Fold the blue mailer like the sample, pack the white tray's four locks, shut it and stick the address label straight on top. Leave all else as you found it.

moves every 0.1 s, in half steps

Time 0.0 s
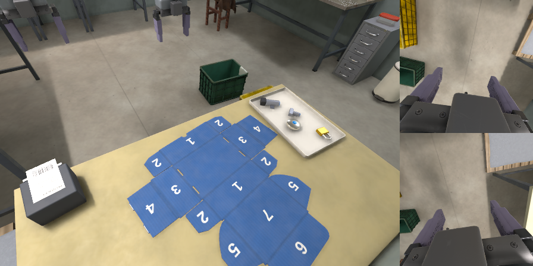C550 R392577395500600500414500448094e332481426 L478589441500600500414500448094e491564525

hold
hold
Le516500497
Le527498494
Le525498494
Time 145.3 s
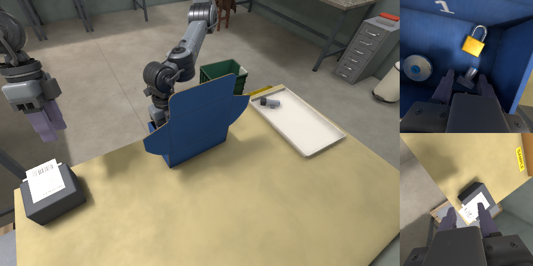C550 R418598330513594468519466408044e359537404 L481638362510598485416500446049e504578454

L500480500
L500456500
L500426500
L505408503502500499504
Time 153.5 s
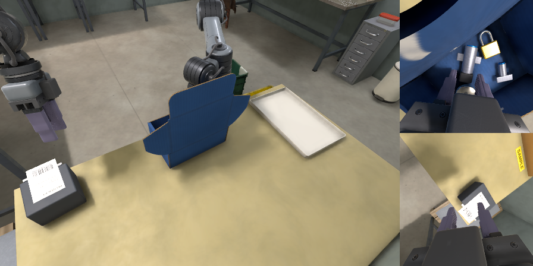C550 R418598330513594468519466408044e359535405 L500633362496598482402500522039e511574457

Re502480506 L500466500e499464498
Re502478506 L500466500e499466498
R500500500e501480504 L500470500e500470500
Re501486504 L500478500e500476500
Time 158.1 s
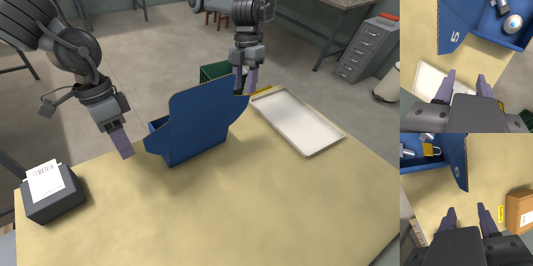C550 R461598320524594475551466421044e379529370 L538602383511595470435530570044e503565471

R516498507 L540472477499532486500e527482488
R512500503 L527484454499518492500e535474484
R508502503500498500500 L516496449500506498500e533472480
R504500502 L506500466
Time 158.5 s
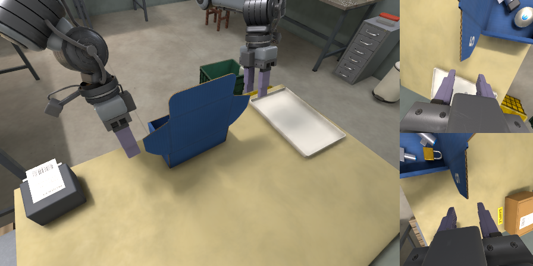C550 R464598321524594475552466421044e381529370 L545598374512594468449534579044e510560468

hold
L498500500
hold
hold
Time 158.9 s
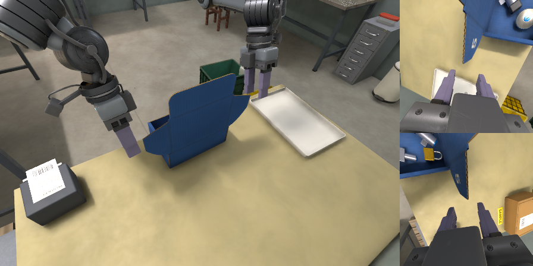C550 R464598321524594476552466421044e381529370 L545598374513594468449534579044e511559467

hold
R519500515 L481500487
R538500529500502500500 L462500473
R546500531 L454500469500502500500
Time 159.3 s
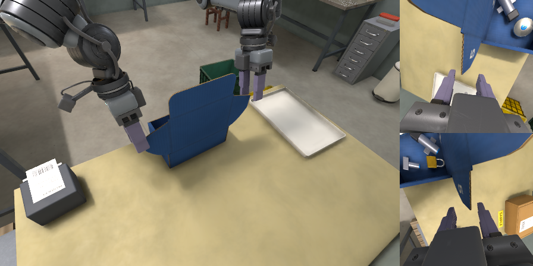C550 R468598324524594475551466421044e384530371 L541598371512594468449534579044e510558466

R540500529500502500476 L458500473500502500476
R520500523504500502500 L471500488504500502500
R501502516510500505460 L484502505510500507460
R491500513510504505460 L489502511510496507460
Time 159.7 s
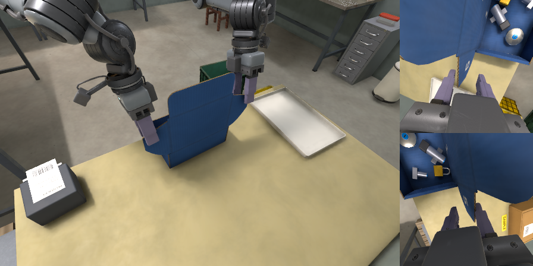C550 R473598330522595479551471419028e390530372 L534598368510595472448529580044e506557462

R489502515510508505465 L491502513508492507460
R489506517510510503500 L489504519505490508500
R489508517510514503500 L489504519505486508500
R489508519506526496500 L487506517500474506500
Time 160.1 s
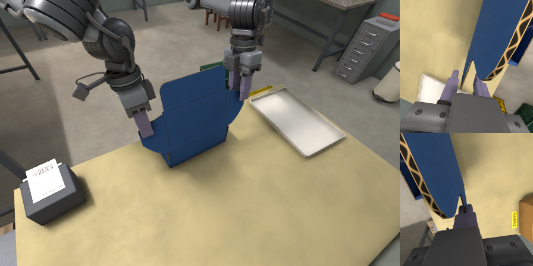C550 R471598333519597484543477412003e391529372 L532599372507597476438523575025e501558460

R490510523503542490500 L485506517493460508468
R492512534505562484500 L474510522489438511500
R495514540507580480500 L466512522487420515500
R501516544509590479500 L461512517483410517500
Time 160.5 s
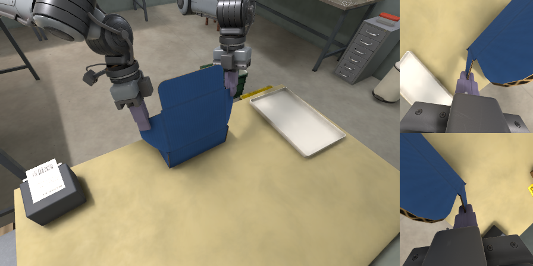C550 R469600340521595477490479403002e384538375 L526601376511595472408521533002e494566468

R509516547512594477500 L457512511483406519500
R517514543514594475500 L456510503483406521500
R523512542512590475500 L456510497483408521500
R526514536508580474500 L460510493479418519500
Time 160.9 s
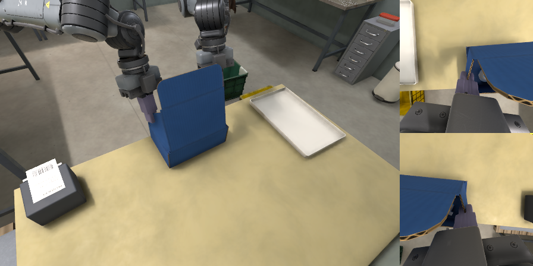C550 R472602348521593470432492427002e385548383 L517602377518593469405508470002e493572479

R524516532504568474500 L466510492477432514500
R516520527494550474500 L474514496474452506500
R508524523486532473500 L480520503470470496500
R500528522478514476500 L483522507469486488500
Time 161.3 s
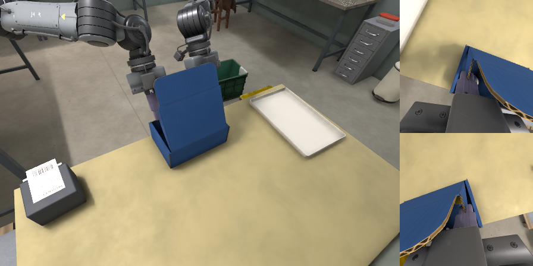C550 R475606353527584454409507460002e379555388 L511607377530585456425493434002e503572488

R497530520475502480500 L485524509469496484500
R495532518475498482500 L487526509471502482500
R495530516477498484500 L489526507475504482500
R497526514481498487500 L492520505481504487500e551458483
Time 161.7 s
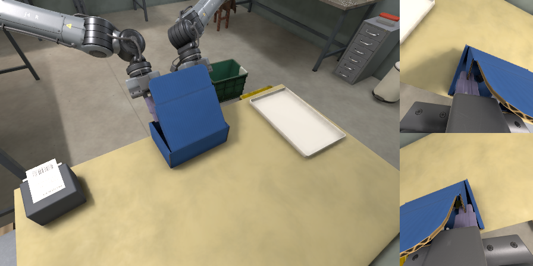C550 R474612356537569438410512459002e368545379 L510612379540569440425488435002e523563494

R497522510487498491500 L494514504485502489500e529472480
R498514506 L498508500492502493500e511488489
R498508504500498500500
L498498498
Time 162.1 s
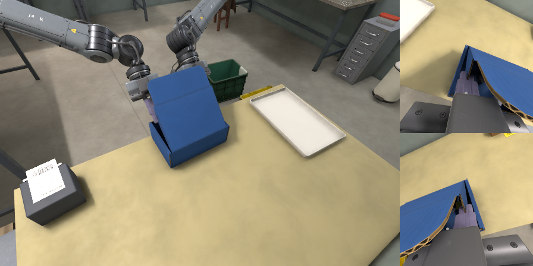C550 R474613356540564434410513458002e371541376 L509614380542564436424487436002e527559491

hold
L498498498502502500512
R502506504 L500498500502502498500
R504506504 L502498500502504496520
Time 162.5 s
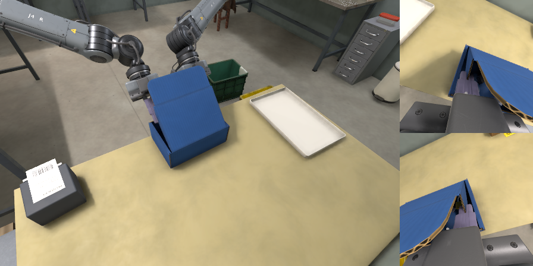C550 R474613356540564434410513458002e371541376 L510614380542564436423488437002e527559491

L502496502502506496500
L499492508504508494500
L497478522507510490500
L496468536509512489497
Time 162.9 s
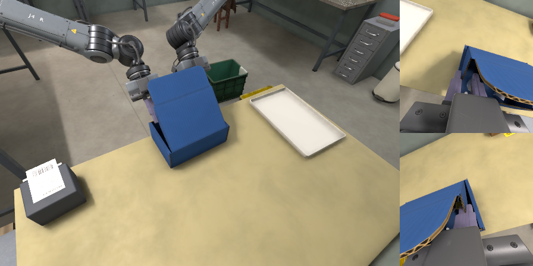C550 R474613356540564434410513458002e371541376 L509611383542564436419494442022e530557492

L517464543507512490500
L541466539507510492496
L545468513510504501500
L539466483514500507500e478526527
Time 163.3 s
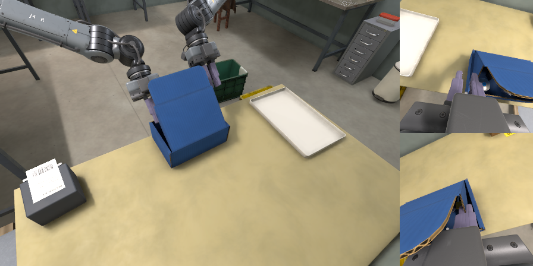C550 R474613357540564434410513458002e371541376 L516603388540568438416500446018e535554502

L532464466515500509500e452544503
L529462462517500511500e423560477
L527464462519500511500e403562451
L517472457521500513500
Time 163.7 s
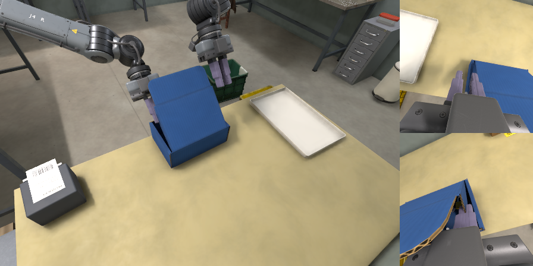C550 R474613357540564434410513458002e371541376 L522595379533578448416500446018e520565497

L497488454527500518500
L475506452533500520540
L457522457537500521540
R500504502502498502512 L454528473533500518540
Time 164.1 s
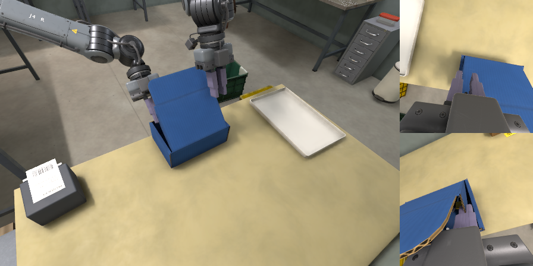C550 R474613357540564434410513457002e371541376 L515598370519593469415500447023e497568473

L464526494521500513540
R498504502500496504520 L482518505512500507540
R496500504498494506500 L494508506504498502540
R487484517498492506500 L500500500500498500536
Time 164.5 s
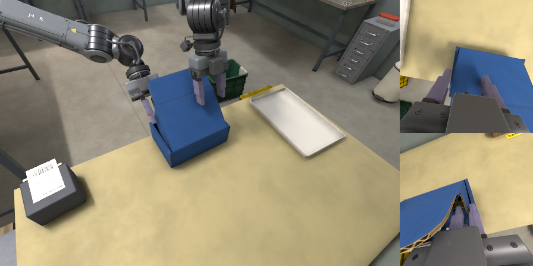C550 R473613357540564434411509454021e371540375 L512601370515596476416500446069e492566467

R473460538498492506500
R462444552498494506500 L500502502
R460438553498494506500
R460438551495494508500 L500504504
